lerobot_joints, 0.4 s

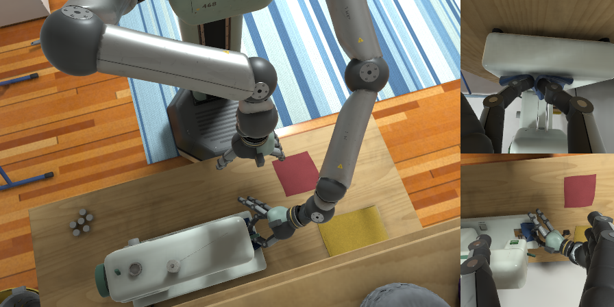R joints 126 17 -114 104 -69 29 85, 522 -60 342, 1 0 -100, 0 100 0, 126, tips 0 -75 145, 23 74 147, 0 74 147, -23 74 147. L joints 74 8 -108 45 -27 36 -36, 677 -85 76, 0 -74 -67, 100 0 0, 2, tips 0 8 144, 23 -104 128, 0 -11 146, -23 -104 128. Torso joints 772. Camera 762 -184 1196, -29 9 -95, 28 96 0
{"right_j1.pos": 126.4, "right_j2.pos": 17.1, "right_j3.pos": -114.2, "right_j4.pos": 103.8, "right_j5.pos": -69.3, "right_j6.pos": 28.7, "right_j7.pos": 84.7, "right_grip.pos": 100, "right_thumb_x.pos": 0.0, "right_thumb_y.pos": -75.3, "right_thumb_z.pos": 145.1, "right_index_x.pos": 23.0, "right_index_y.pos": 73.6, "right_index_z.pos": 146.7, "right_middle_x.pos": 0.0, "right_middle_y.pos": 73.6, "right_middle_z.pos": 146.7, "right_ring_x.pos": -23.0, "right_ring_y.pos": 73.6, "right_ring_z.pos": 146.7, "left_j1.pos": 74.4, "left_j2.pos": 7.9, "left_j3.pos": -108.5, "left_j4.pos": 45.4, "left_j5.pos": -27.0, "left_j6.pos": 35.9, "left_j7.pos": -36.3, "left_grip.pos": 1, "left_thumb_x.pos": 0.0, "left_thumb_y.pos": 8.4, "left_thumb_z.pos": 143.9, "left_index_x.pos": 23.0, "left_index_y.pos": -103.6, "left_index_z.pos": 128.1, "left_middle_x.pos": 0.0, "left_middle_y.pos": -11.0, "left_middle_z.pos": 146.4, "left_ring_x.pos": -23.0, "left_ring_y.pos": -103.6, "left_ring_z.pos": 128.1, "t1.pos": 771.5}

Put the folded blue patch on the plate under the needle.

{"right_j1.pos": 126.4, "right_j2.pos": 17.1, "right_j3.pos": -114.3, "right_j4.pos": 103.7, "right_j5.pos": -69.4, "right_j6.pos": 28.8, "right_j7.pos": 84.6, "right_grip.pos": 100, "right_thumb_x.pos": 0.0, "right_thumb_y.pos": -75.3, "right_thumb_z.pos": 145.1, "right_index_x.pos": 23.0, "right_index_y.pos": 73.6, "right_index_z.pos": 146.8, "right_middle_x.pos": 0.0, "right_middle_y.pos": 73.6, "right_middle_z.pos": 146.8, "right_ring_x.pos": -23.0, "right_ring_y.pos": 73.6, "right_ring_z.pos": 146.8, "left_j1.pos": 74.1, "left_j2.pos": 7.9, "left_j3.pos": -108.5, "left_j4.pos": 45.5, "left_j5.pos": -27.2, "left_j6.pos": 35.8, "left_j7.pos": -36.2, "left_grip.pos": 37, "left_thumb_x.pos": 0.0, "left_thumb_y.pos": 39.0, "left_thumb_z.pos": 145.3, "left_index_x.pos": 23.0, "left_index_y.pos": -103.4, "left_index_z.pos": 128.5, "left_middle_x.pos": 0.0, "left_middle_y.pos": -31.2, "left_middle_z.pos": 147.2, "left_ring_x.pos": -23.0, "left_ring_y.pos": -103.4, "left_ring_z.pos": 128.5, "t1.pos": 771.3}
